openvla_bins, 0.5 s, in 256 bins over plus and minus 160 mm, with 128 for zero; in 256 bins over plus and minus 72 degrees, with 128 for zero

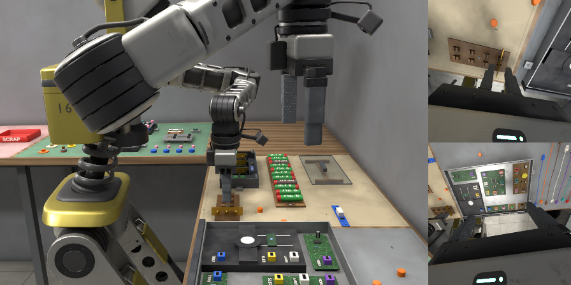R 118 -25 562, 3 96 27, 7 27 -96, 110. L 31 124 974, 3 96 28, -6 28 -96, 24. Base. Camera 449, -3 -96 -27

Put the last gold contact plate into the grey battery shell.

128 128 128 128 128 128 255 129 149 135 127 127 127 55 128 128 128
